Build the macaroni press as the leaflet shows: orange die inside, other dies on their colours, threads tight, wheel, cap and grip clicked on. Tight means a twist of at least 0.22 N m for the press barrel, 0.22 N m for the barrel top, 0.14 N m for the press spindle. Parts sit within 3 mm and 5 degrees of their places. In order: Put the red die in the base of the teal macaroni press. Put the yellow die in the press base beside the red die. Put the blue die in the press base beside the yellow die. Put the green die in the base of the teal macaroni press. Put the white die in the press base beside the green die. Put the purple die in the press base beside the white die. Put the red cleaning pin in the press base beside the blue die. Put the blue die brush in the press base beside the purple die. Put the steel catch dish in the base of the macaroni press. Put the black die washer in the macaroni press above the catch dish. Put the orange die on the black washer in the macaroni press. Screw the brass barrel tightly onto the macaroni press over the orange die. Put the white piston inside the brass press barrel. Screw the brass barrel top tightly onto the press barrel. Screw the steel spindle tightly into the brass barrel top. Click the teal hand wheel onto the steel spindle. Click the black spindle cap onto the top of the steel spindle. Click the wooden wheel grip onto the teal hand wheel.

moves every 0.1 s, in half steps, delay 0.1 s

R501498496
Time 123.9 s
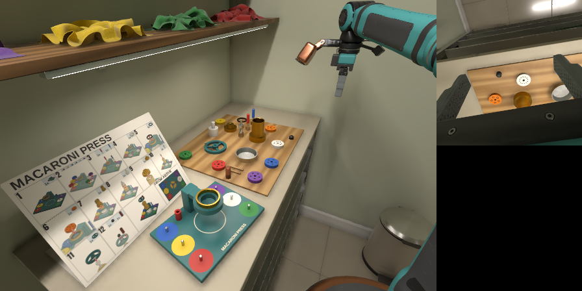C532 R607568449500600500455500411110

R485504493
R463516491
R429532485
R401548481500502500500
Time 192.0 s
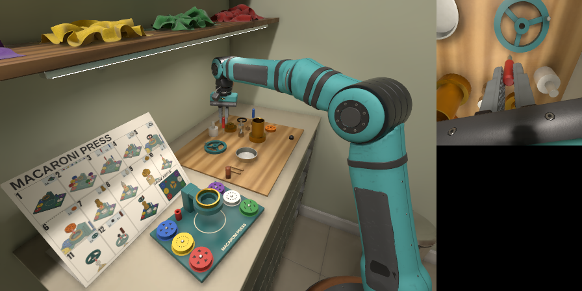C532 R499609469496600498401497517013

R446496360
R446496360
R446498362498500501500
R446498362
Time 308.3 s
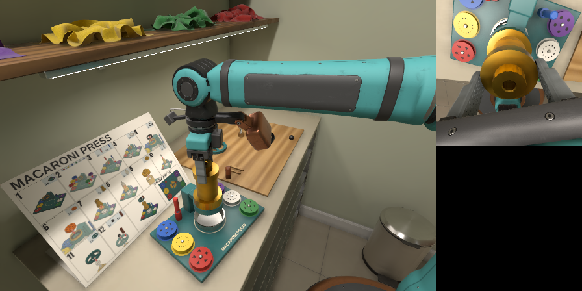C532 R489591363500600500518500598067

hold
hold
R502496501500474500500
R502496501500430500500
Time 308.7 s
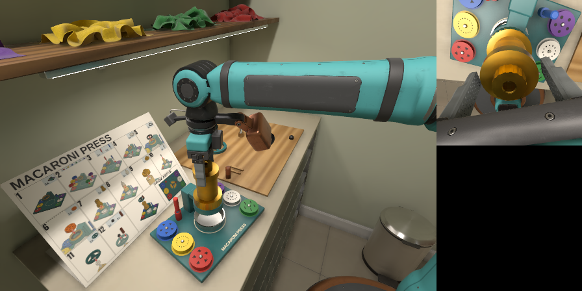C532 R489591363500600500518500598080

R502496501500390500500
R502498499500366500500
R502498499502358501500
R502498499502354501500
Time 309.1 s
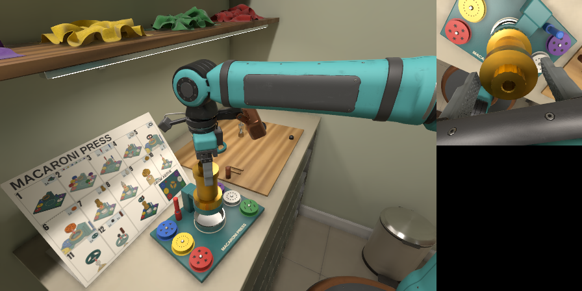C532 R489591363500600499461501592080

R501498498502354501500
R501498498500354500500
R500498500500354500500
R502498501499354502500
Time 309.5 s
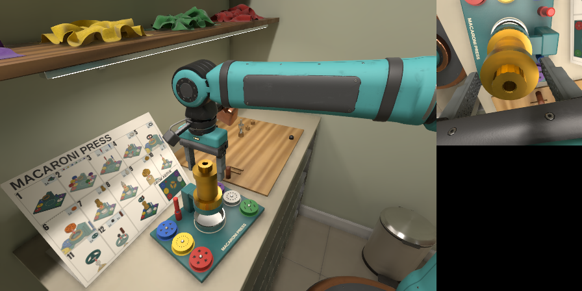C532 R489591363501600500406501533080

R502498501499354502500
R502498499499354502500
R502498499499354502500
R502498499499356502500
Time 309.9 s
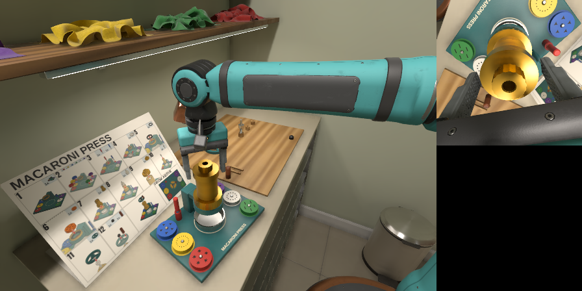C532 R489591363501600500412500453080

R502498499499356502500
R502498499499356502500
R502498501500354500500
R502496501500354500500
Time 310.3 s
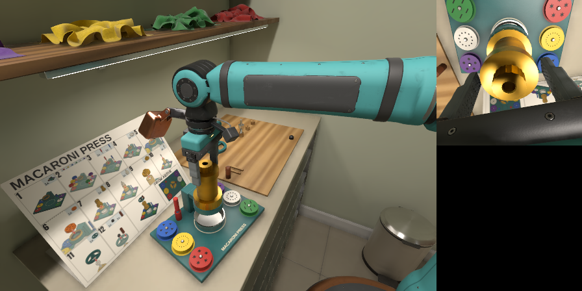C532 R489591363500600500474500404080

R502496501500354500500
R502498499500354500500
R502498499500354500500
R502498499500354500500
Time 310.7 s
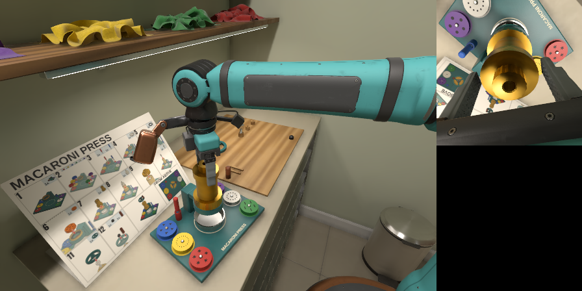C532 R489591363500600501553500415080

R502498501498356499500
R502498501498356499500
R502498501498356499500
R501498498500354500500
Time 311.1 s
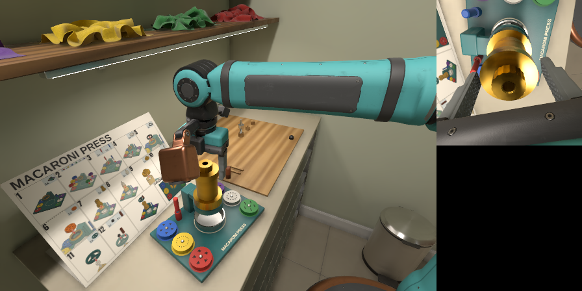C532 R489591363500600500598500481080

R501498498500354500500
R501498498500354500500
R502498499501380498500
R502498499501424498500
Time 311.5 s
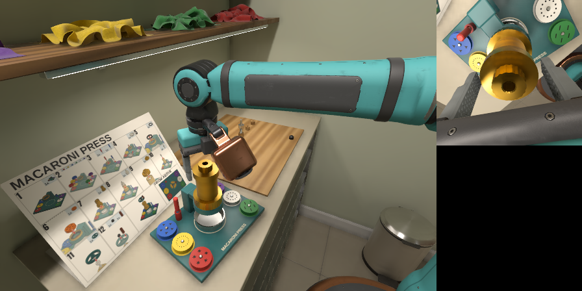C532 R489591363499600499581501559080

hold
R502498499500490500500
R502498501502498501460
R502498501502500501460
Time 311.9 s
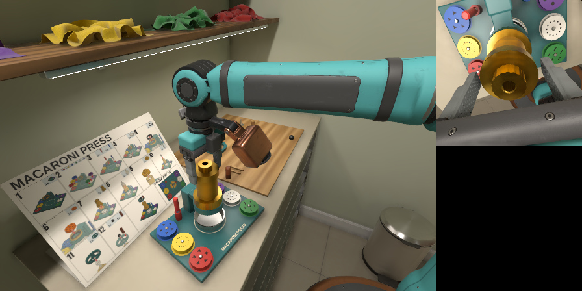C532 R489591363500600499565500576080

R502496501500500500460
R502496501500500500490
R502498501500524500490
R502498501500568500490
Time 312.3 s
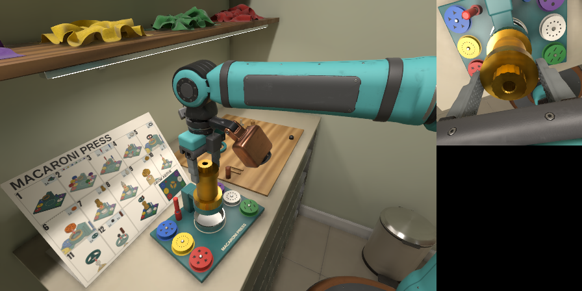C532 R489591363500600500566500575067

R502498501500610500500
R502498501500636500500
R502498501500644500500
R502498501500646500500
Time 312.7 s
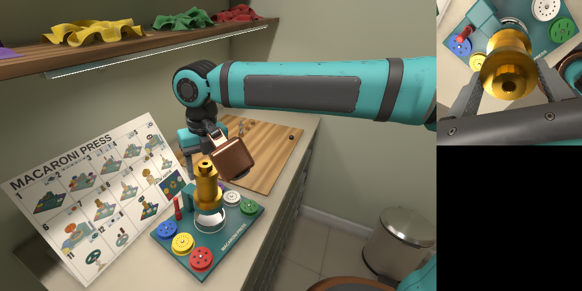C532 R489591363500600500598500519067

R502498501500646500500
R502498501500648500500
R502498501500648500500
R502498501500648500500
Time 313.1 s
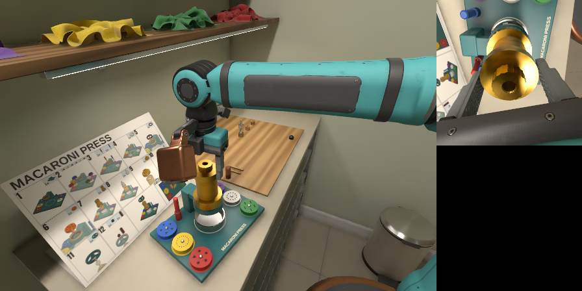C532 R489591363500600500580500440067

R502498501500646500500
R502498501500646500500
R502498501500646500500
R502498499500646500500
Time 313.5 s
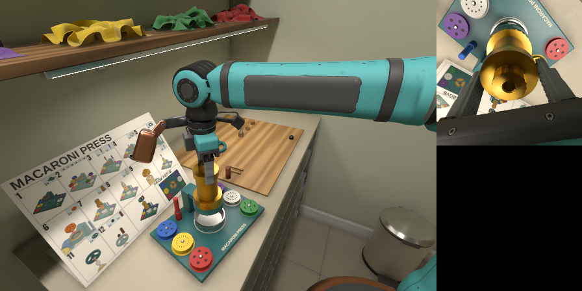C532 R489591363500600500511500401067

R502498499500646500500
R502498499500646500500
R502498499500646500500
R502498499500644500500
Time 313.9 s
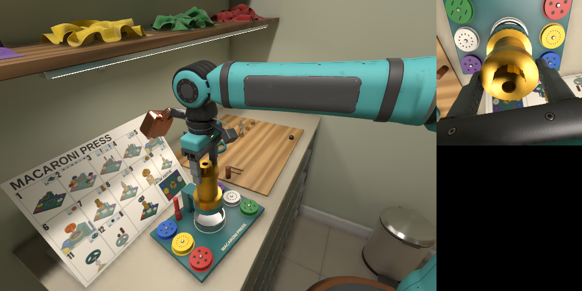C532 R489591363500600500434500425067

R502498499500644500500
R502498499500646500500
R502498499500646500500
R502498499500646500500
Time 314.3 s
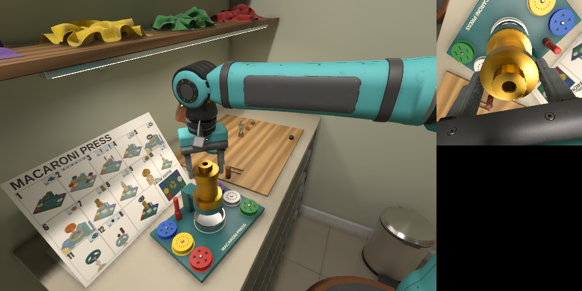C532 R489592363500600500400500497067

R502498499500646500500
R502498499500646500500
R502498499500646500500
R502498499500644500500
